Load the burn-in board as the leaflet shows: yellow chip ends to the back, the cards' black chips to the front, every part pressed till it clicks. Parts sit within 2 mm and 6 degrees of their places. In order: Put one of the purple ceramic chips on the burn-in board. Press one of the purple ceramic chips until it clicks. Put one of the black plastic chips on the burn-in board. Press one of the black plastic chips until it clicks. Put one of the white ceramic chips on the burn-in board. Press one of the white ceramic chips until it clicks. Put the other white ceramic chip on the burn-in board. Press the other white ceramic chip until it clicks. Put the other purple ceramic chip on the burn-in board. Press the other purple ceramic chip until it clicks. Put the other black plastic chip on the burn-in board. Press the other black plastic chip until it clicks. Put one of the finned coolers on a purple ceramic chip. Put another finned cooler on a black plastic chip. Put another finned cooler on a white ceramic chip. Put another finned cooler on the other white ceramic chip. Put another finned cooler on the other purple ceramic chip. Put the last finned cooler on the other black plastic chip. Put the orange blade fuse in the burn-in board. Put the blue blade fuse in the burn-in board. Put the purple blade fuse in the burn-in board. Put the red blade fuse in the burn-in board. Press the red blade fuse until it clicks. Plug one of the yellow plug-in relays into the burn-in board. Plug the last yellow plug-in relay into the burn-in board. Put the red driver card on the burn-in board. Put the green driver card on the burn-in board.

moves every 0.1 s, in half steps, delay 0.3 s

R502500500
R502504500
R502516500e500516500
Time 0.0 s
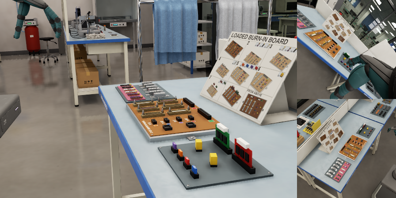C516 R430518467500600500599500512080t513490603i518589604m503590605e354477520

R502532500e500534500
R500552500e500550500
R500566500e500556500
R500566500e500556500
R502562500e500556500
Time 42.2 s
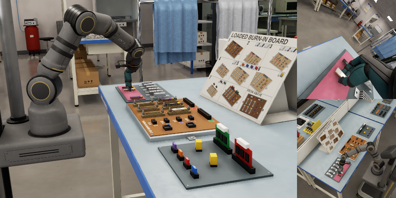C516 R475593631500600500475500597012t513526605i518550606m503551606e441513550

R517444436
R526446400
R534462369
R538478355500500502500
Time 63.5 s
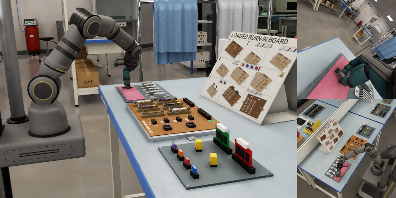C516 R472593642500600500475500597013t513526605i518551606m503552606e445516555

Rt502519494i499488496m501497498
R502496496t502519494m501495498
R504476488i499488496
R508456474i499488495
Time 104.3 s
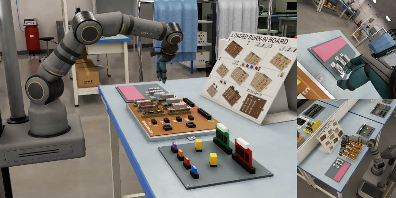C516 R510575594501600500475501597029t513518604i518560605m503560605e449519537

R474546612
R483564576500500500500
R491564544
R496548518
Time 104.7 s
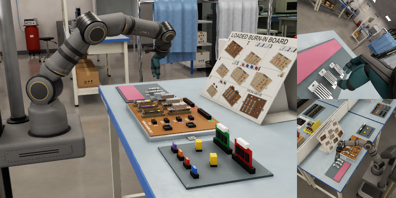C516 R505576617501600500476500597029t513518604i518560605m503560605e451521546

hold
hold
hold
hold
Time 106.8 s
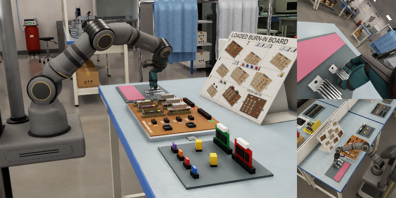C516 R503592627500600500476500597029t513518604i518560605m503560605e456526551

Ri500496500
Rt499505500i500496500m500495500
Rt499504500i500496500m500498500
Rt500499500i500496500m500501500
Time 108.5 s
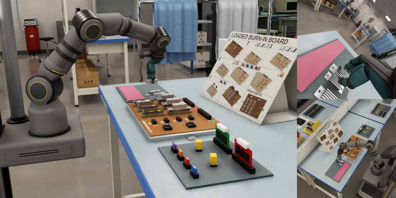C516 R500580611500600500476500597018t513524604i518555605m503555605e447517542

R474506352
R476510360
R480518384
R485520414
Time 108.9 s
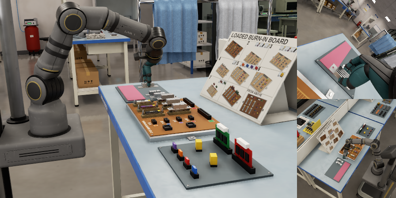C516 R496579588501600500476500597018t513525604i518555605m503555605e435510535

R491518448
hold
hold
R500500498
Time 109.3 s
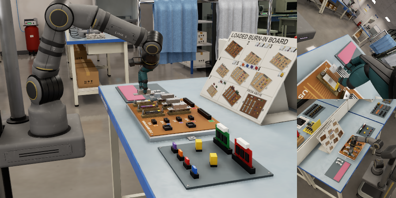C516 R492581569500600500476500597018t513525604i518555605m503555605e429508533

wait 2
R502504498502500500500
R502508498504498500500
R502512498e508506484
R502514498
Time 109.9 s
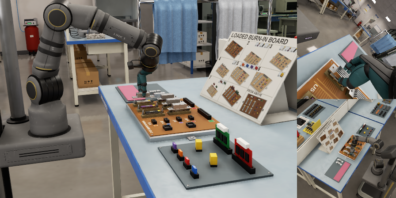C516 R492582566500600500476500597018t513525604i518555605m503555605e429508532

R502514498
R500514498
hold
R500504500
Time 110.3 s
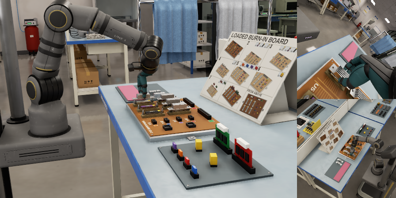C516 R492584565500600502475498597018t513525604i518555605m503555605e430509530

hold
hold
hold
hold
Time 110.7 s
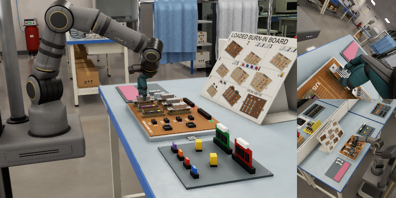C516 R492585565500600502475498597018t513524604i518555605m503555605e430509530

R502502500
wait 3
R500508500t503528488i499481493m500489496
R500514500t504535482i499476489m500486494
R500520500
R500524500t504536481i499476489m501486494
R502524500
hold
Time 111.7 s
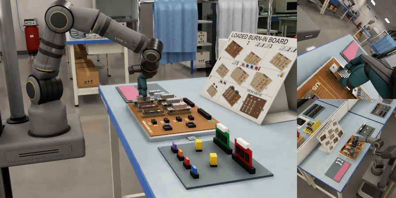C516 R492586565500600502475498597016t513525604i516554605m502554605e431509529

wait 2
R502510500
R502502500t503529487i499482493m501490496
R502500500t501510497i500494498m500497499
Rt500499500i500501500m500501500
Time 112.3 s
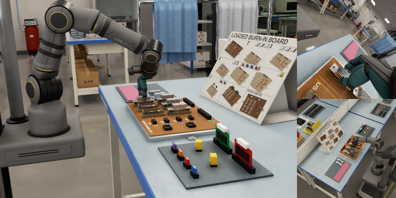C516 R492586565500600502475498597016t513525604i518554604m503554604e431509529

Rt500499500
Rt500499500i500502500m500502500
Rt500499500i500502500m500502500
Rt500497500i500504500m500504500
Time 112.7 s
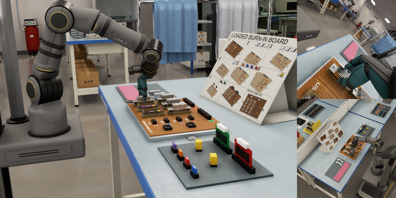C516 R492586566500600502475498597020t514523604i518555605m503555604e431509529

R500500500t500496500i500503500
Ri500501500m500501500
Rm500500501
R500496500t499499500i500500501m500500501
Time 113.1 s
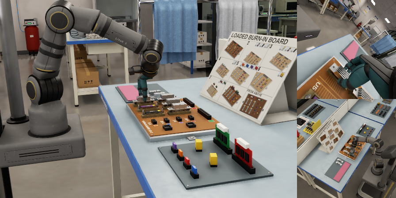C516 R492586565500600502475498597025t513521604i518558605m503558604e431509529

R502478502t499500500m500501500
R504458510i500501500
R511452540
R517458574
R524474606
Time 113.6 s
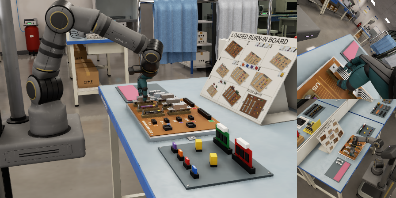C516 R492586566500600502475498597029t513518604i518559605m503559605e430509530

R530486622
R530494630
R532498631500500498500
R530500634
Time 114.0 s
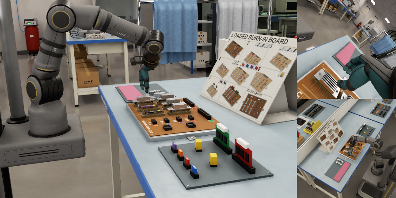C516 R494579574500600501475499597029t513518604i518560605m503560605e431509532

R530504632
R528516622500502500500
R526532606
R517546576
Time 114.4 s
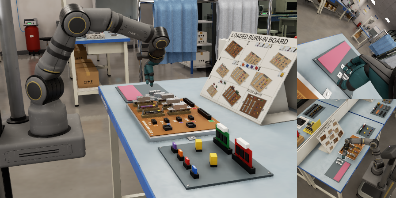C516 R499578595500600501474499597029t513518604i518560605m503560605e441513535

R511550546500500498500
R506538520
hold
hold
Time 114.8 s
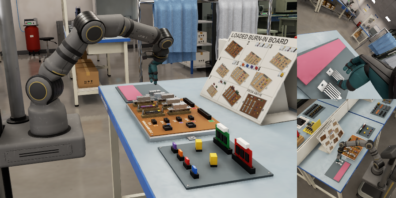C516 R503582613499600500475500597029t513518604i518560605m503560605e451520543

hold
R500500498
hold
hold
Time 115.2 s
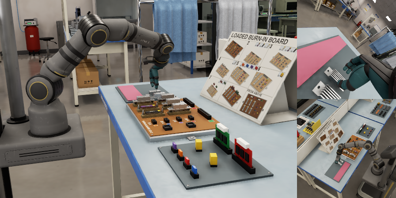C516 R503587615500600500475500597029t513518604i518560605m503560605e453522544

hold
R500498498
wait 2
R500508496500502500500
R500518494
R500530494
R500536496
R500528498
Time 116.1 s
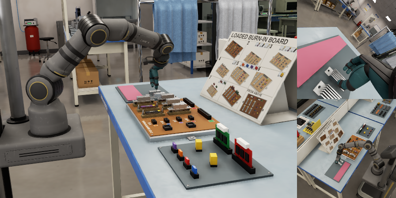C516 R503587615500600500475500597029t513518604i518560605m503560605e453522544

hold
hold
Rt500502500i500498500m500498500
Rt500505500i500496500m500496500
